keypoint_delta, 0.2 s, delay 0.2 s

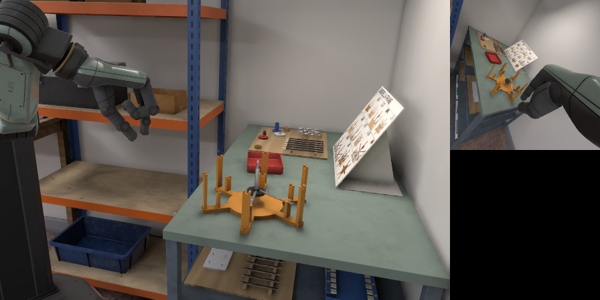R -166 201 704, 26 96 12, 82 -28 50, 0, tips 19 43 148, 22 70 151, 8 53 90, -13 48 80. Base. Camera 470, 1 32 95, 100 -3 0

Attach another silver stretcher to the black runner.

R499501498500499500500499500t500500501i500500500m500500500r500500501 B481499535
